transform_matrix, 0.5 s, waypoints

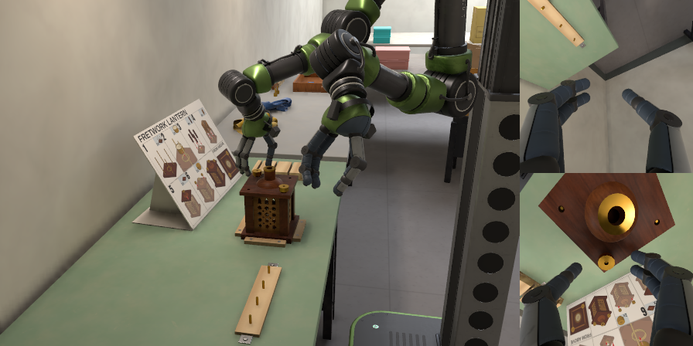R 503 113 948, 3 2 -100, 54 84 4, 70, tips 0 -44 145, 12 43 147, -12 42 147. L 272 558 1105, 25 43 -87, -78 62 9, 46, tips 0 32 146, 12 -31 146, -12 -31 147. Base. Camera 198 1335 1441, 22 -90 -38, -97 -23 -3
right matrix: -0.839 0.543 0.034 0.503 0.543 0.839 0.025 0.113 -0.015 0.039 -0.999 0.948; gripper: 0.070; thumb: 0.000 -0.044 0.145; index: 0.012 0.043 0.147; middle: -0.012 0.042 0.147
left matrix: -0.576 -0.779 0.247 0.272 -0.653 0.621 0.434 0.558 -0.491 0.088 -0.867 1.105; gripper: 0.046; thumb: 0.000 0.032 0.146; index: 0.012 -0.031 0.146; middle: -0.012 -0.031 0.147
base: 0.000 0.000 0.000

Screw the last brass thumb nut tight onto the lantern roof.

right matrix: -0.856 -0.486 0.177 0.496 -0.469 0.874 0.132 0.108 -0.218 0.030 -0.975 0.999; middle: -0.012 0.043 0.147
left matrix: -0.576 -0.779 0.248 0.272 -0.653 0.621 0.434 0.558 -0.492 0.088 -0.866 1.105; index: 0.012 -0.030 0.146
